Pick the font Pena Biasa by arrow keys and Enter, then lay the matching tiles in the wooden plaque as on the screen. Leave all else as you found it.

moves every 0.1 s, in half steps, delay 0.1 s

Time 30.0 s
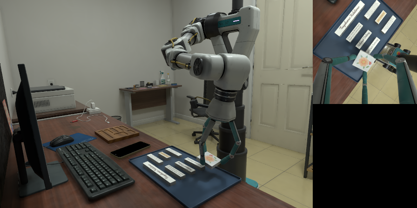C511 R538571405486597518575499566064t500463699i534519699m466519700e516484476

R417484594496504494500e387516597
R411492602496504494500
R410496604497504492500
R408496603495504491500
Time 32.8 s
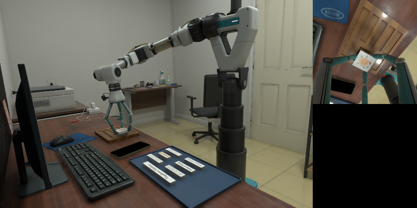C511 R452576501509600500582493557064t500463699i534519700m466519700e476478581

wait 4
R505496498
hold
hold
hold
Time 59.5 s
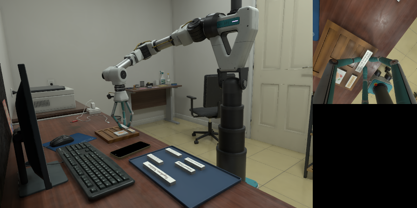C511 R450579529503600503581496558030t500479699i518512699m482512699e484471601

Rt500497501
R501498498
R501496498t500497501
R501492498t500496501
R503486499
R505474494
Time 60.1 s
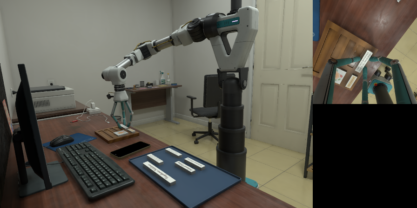C511 R450579529503600503581496558033t500476700i518512699m481512699e484471601

R510460487t500501500
R519452465i501500500m499500500
R534450432499500502500i502500500
R548458401e475512449
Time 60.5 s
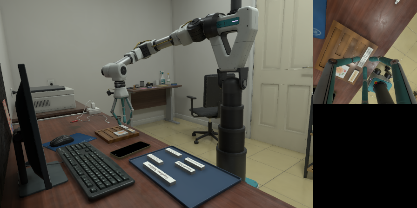C511 R453572524503600502581496558033t500476700i519512699m480512699e483470600

R557472381
R561484374500502500500
R562494372
R562496372499502502500
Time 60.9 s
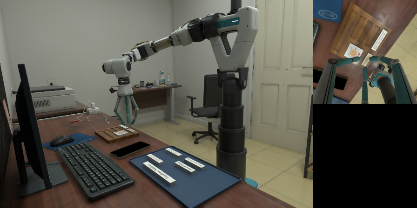C511 R462569503503600502582497557034t500477700i520512699m480512699e477475586

R562498372
R563498373
R563498373499500502500
R562498372497502501500
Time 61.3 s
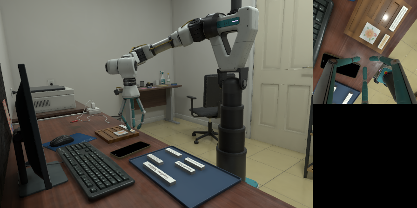C511 R472569481502600502582497557034t500477700i520512699m480512699e474482567

R562498372
R563498373497502501500
R563498373498500504500
R563498373
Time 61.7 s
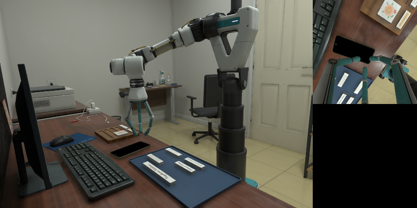C511 R482569458501600501583498556034t500477700i520512699m480512699e475487546

R562500372
R558506379499502502500
R552512392
R542522414
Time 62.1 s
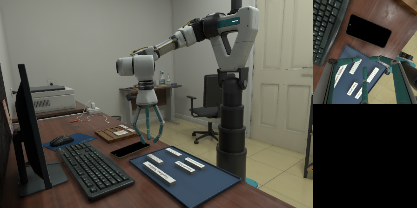C511 R491570437500600501583499556034t500477700i520512699m480512699e481489524

R532530440497500501500
R519532465
R509528485
R504518495
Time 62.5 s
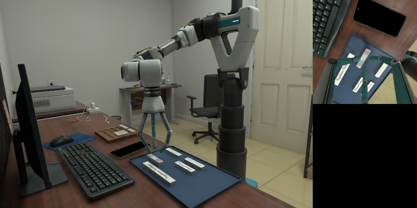C511 R495575429500600501583499556034t500477700i520512699m480512699e485492517

R503510499
hold
R502500501
hold
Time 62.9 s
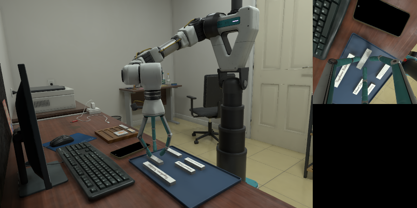C511 R495577429500600500583500556034t500477700i520512699m480512699e485492517

hold
R503508499t500499500i502501501m498501500
R503518499
R503524499t500499500
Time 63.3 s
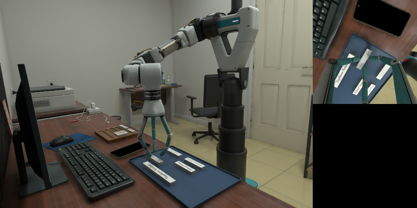C511 R495578429500600500583500556036t500476700i521512700m479512700e486493517

R502522501499500502500
R504516502
hold
R503502499
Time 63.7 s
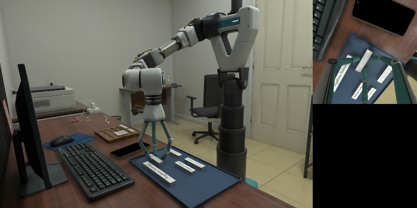C511 R495582429500600500583500556037t500475700i522513700m478513700e486494517

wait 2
R502498501
R502498501
Rt500503500i497498500m502498500
Rt500505500i495497500m504497500
Rt500505500i495497500m504498500
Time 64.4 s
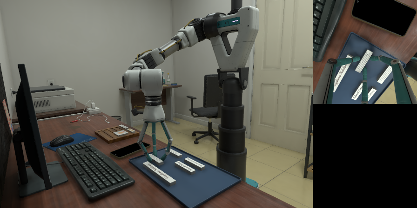C511 R495582429499600500583501556034t500477700i520512700m479512700e487494517

Rt500504500i496498500m505498500
Rt500504499i495497498m504498499
Rm504497498
Rt500506498i494495498m505496498
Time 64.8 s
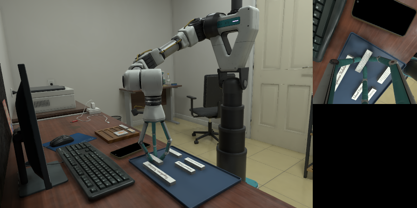C511 R495582429499600500583501556026t500480700i516510699m484510699e486494517

R503494499i495496499
R502488501
R500472504
R494454513501500498500
